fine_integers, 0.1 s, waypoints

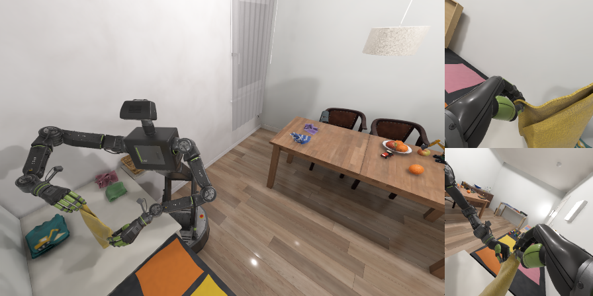R 453 -168 1149, -2 53 -85, 27 82 51, 0, tips 15 47 121, 22 56 125, 3 56 124, -13 51 121, -28 53 109. L 511 -58 974, 25 -93 -29, -96 -19 -20, 0, tips 16 -43 123, 22 -56 125, 4 -55 125, -13 -50 122, -27 -52 109. Base. Camera 860 539 1774, -81 -10 -58, -10 99 -4
45344,-16847,114886,-3882,-29090,-8363,0,1528,4732,12135,2165,5618,12498,324,5551,12443,-1256,5119,12132,-2754,5288,10945,51129,-5843,97448,15322,-14630,13426,0,1626,-4308,12280,2223,-5600,12536,386,-5456,12462,-1275,-4979,12181,-2723,-5162,10943,0,0,0

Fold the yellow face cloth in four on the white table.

44112,-18044,114510,-3257,-29881,-7513,0,1757,5874,11633,1989,4593,12145,385,5085,12244,-1257,5208,12135,-2747,5284,10945,50631,-6173,98312,15307,-15958,13024,0,1714,-5827,11542,2057,-4337,12036,430,-5054,12257,-1275,-5018,12183,-2703,-5256,10944,5,0,7
